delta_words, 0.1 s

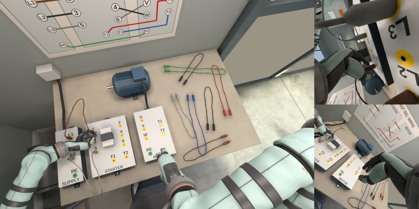R 46 484 -19, -1 100 0, -26 0 97, 19, tips 13 24 104, 18 55 105, 3 55 105. L -255 701 106, 21 55 81, -97 0 25, 12, tips 12 -22 104, 13 -57 106, 5 -36 61. Base. Camera 781, 6 94 33, 100 -6 0

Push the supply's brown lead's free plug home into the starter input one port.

R right 0 open 1t500499500i500500500m500500500 L left 2 up 4 near 7 close 1t500500500i500501500m500500501 B500500500
